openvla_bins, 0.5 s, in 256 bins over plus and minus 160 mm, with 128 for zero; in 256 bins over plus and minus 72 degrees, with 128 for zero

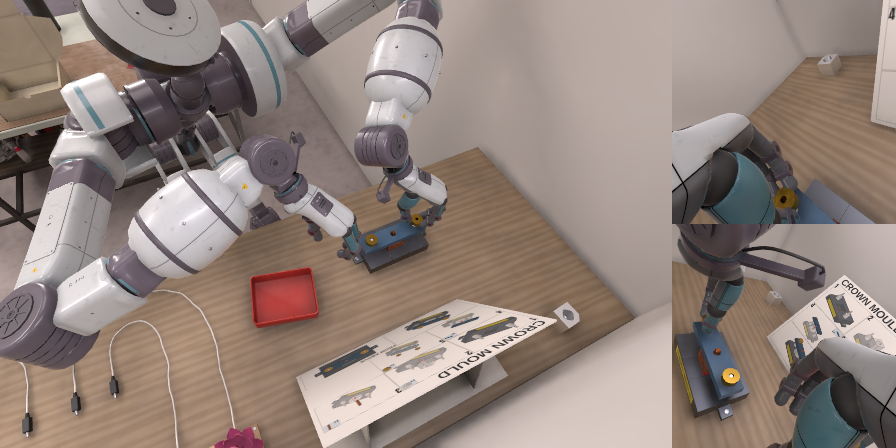R -11 38 809, -1 54 84, 88 40 -24, 44, tips 22 26 153, 34 90 155, 9 90 154. L 200 -15 914, -3 54 84, -100 -1 -3, 18, tips 21 -37 153, 34 -75 155, 9 -76 154. Base. Camera 854, 2 -54 -84

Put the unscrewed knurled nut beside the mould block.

132 127 130 128 131 133 94 128 128 128 128 128 128 128 128 128 140 115 124 128 144 152 6 128 128 128 128 128 128 128 128 128 128 128 128
